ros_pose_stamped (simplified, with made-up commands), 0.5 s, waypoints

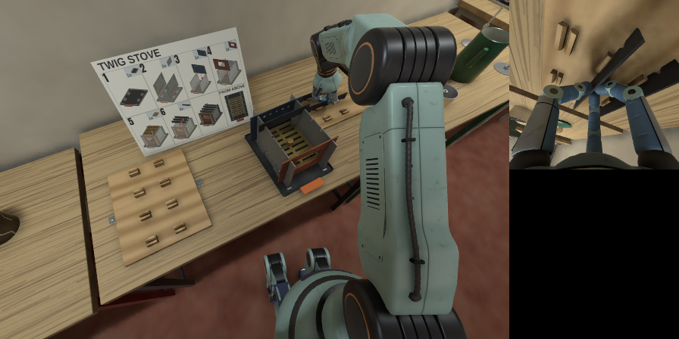R 623 -151 29, 10 -33 -94, 94 34 -2, 4, tips 0 -12 144, 8 5 142, -7 5 142. Camera 41 202 615, 47 -6 -88, -12 -99 0
pose: {position: {x: 0.6234, y: -0.1507, z: 0.0287}, orientation: {x: 0.566, y: 0.806, z: -0.108, w: 0.135}}
gripper: {position: 0.0039}
thumb: {thumb_x: 0.0000, thumb_y: -0.0117, thumb_z: 0.1439}
index: {index_x: 0.0079, index_y: 0.0052, index_z: 0.1425}
middle: {middle_x: -0.0074, middle_y: 0.0046, middle_z: 0.1423}

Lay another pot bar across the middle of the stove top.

pose: {position: {x: 0.6230, y: -0.1508, z: 0.0251}, orientation: {x: 0.566, y: 0.806, z: -0.107, w: 0.135}}
gripper: {position: 0.0148}
thumb: {thumb_x: 0.0000, thumb_y: -0.0177, thumb_z: 0.1469}
index: {index_x: 0.0093, index_y: 0.0054, index_z: 0.1470}
middle: {middle_x: -0.0141, middle_y: 0.0081, middle_z: 0.1469}
